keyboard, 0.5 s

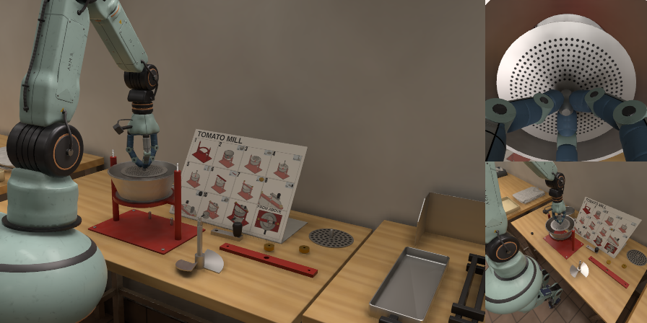R -279 398 1365, 0 100 -1, -38 1 92, 5, tips 0 -11 146, 9 6 146, -8 6 146. Base. Camera 616, 1 27 96, 100 -3 0

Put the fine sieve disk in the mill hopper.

> f56 w1 z9
